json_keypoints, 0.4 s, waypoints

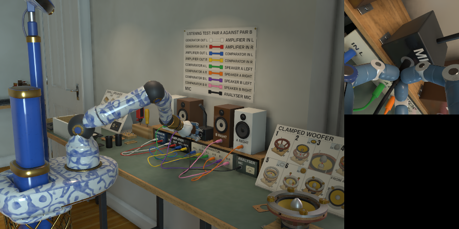R 734 -6 139, 87 0 -49, 24 -87 44, 6, tips 0 -12 133, 7 4 131, -12 6 133. Base. Camera -591 -1372 642, 63 75 -20, 77 -64 0
{"arm": {"points": [629.7, -5.8, 197.9, 731.4, 4.9, 133.8, 737.6, -17.5, 145.1], "thumb": [0.0, -12.0, 133.4], "index": [6.8, 3.7, 130.6], "middle": [-11.6, 6.0, 133.2]}, "base": [0.0, 0.0, 0.000]}

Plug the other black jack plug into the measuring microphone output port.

{"arm": {"points": [631.6, -6.4, 197.4, 734.3, 1.7, 134.9, 739.0, -15.7, 143.7], "thumb": [0.0, -7.1, 130.4], "index": [1.7, 0.7, 127.5], "middle": [-4.6, 1.9, 129.2]}, "base": [0.2, 0.0, 0.000]}
